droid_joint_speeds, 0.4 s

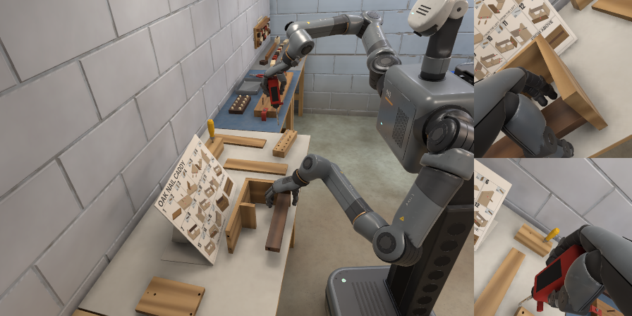R joints 79 116 -65 123 -94 68 -128, 471 -334 372, 0 -1 -100, 94 -34 0, 33, tips 2 23 121, 26 69 124, 6 76 126, -15 75 121. L joints 26 30 -66 114 1 -76 65, 468 -24 66, 3 -1 -100, -97 24 -3, 69, tips 17 -5 123, 27 -90 125, 6 -90 125, -17 -91 121. Torso joints 758. Base. Camera 561 871 892, 6 -82 -57, -100 -2 -8

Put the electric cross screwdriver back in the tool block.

[0.00, 0.00, 0.00, 0.00, 0.00, 0.00, 0.00, 0.81, 0.000, 0.000, 0.000, 0.000, 0.000, 0.000, 0.000, 0.000, 0.000, 0.000, 0.000, 0.000, 0.09, 0.02, 0.08, 0.20, 0.13, -0.21, -0.05, 0.25, 0.001, -0.004, 0.002, 0.000, 0.009, 0.000, 0.000, 0.010, 0.000, 0.000, 0.009, 0.000, 0.000, 0.000, 0.000, 0.000]
